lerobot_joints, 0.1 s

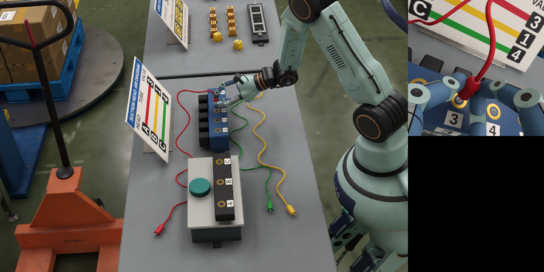R joints 63 31 130 125 60 -69, 361 -390 111, 87 -23 -43, -27 -96 -4, 9, tips 0 -20 150, 6 6 145, -7 6 146. Torso joints 271. Base. Camera 642 1076 1266, -11 -74 -66, -98 21 -7
{"j1.pos": 62.6, "j2.pos": 30.9, "j3.pos": 129.9, "j4.pos": 124.6, "j5.pos": 60.2, "j6.pos": -68.6, "grip.pos": 6, "thumb_x.pos": 0.0, "thumb_y.pos": -20.1, "thumb_z.pos": 149.5, "index_x.pos": 6.0, "index_y.pos": 6.4, "index_z.pos": 145.3, "middle_x.pos": -6.5, "middle_y.pos": 6.1, "middle_z.pos": 146.0, "t1.pos": 271.2, "forward.pos": 0.0, "left.pos": 0.0, "turn_left.pos": 0.0}

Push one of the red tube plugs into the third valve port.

{"j1.pos": 62.7, "j2.pos": 32.2, "j3.pos": 129.5, "j4.pos": 124.4, "j5.pos": 60.5, "j6.pos": -68.3, "grip.pos": 0, "thumb_x.pos": 0.0, "thumb_y.pos": 3.6, "thumb_z.pos": 137.8, "index_x.pos": -1.0, "index_y.pos": -8.8, "index_z.pos": 137.9, "middle_x.pos": 0.4, "middle_y.pos": -9.2, "middle_z.pos": 138.2, "t1.pos": 271.2, "forward.pos": 0.1, "left.pos": -0.1, "turn_left.pos": 0.0}
